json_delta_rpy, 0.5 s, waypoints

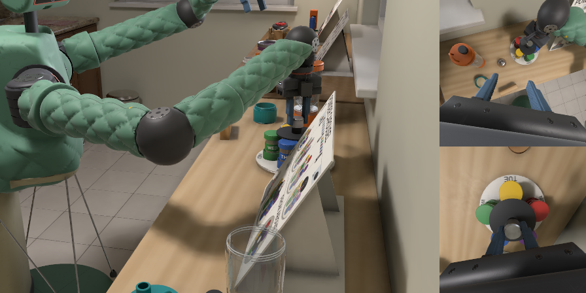R 779 -394 129, 0 0 -100, 99 11 0, 33. L 712 -171 405, 25 -33 -91, -80 -60 0, 61. Camera 306 -1674 575, 18 91 -36, 98 -20 0

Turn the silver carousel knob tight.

{"right": {"position": {"x": -0.6, "y": 0.4, "z": -1.9}, "rotation": {"roll": 0.3, "pitch": 0.1, "yaw": -59.9}, "grip": 0.21}, "left": {"position": {"x": -0.1, "y": 0.4, "z": -0.4}}}
